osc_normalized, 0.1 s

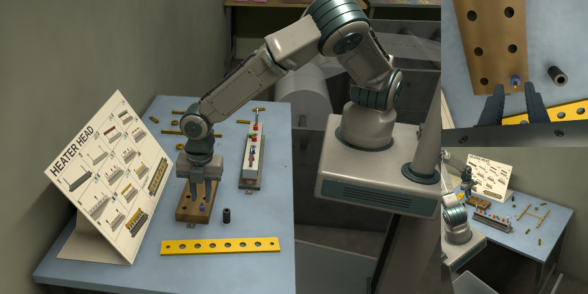R 449 333 76, 0 0 -100, -98 -18 0, 25. Base. Camera 162 1023 702, 27 -80 -54, -95 -32 -1

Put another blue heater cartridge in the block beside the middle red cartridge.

[0.000, 0.001, -0.033, 0.000, 0.000, 0.000, 0.54, 0.000, 0.000, 0.000]
